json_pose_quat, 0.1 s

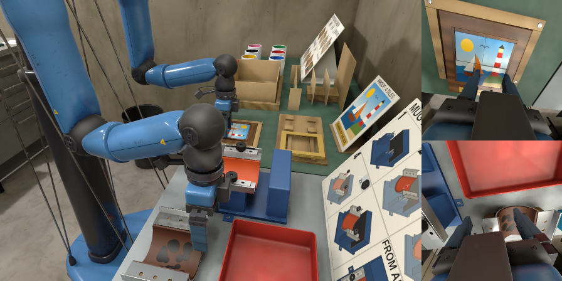R 423 -321 76, 0 0 -100, 0 -100 0, 94. L 376 146 29, 0 0 -100, -4 -100 0, 51. Base. Camera 531 -711 521, -20 83 -52, 98 22 -3
{"right": {"position": [0.423, -0.321, 0.076], "rotation": [0.000, 1.000, 0.000, 0.000], "gripper": 0.094}, "left": {"position": [0.376, 0.146, 0.029], "rotation": [0.001, -1.000, 0.019, 0.002], "gripper": 0.051}, "base": [0.000, 0.000, 0.000]}

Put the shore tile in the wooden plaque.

{"left": {"rotation": [0.000, -1.000, 0.020, 0.002], "gripper": 0.066}}
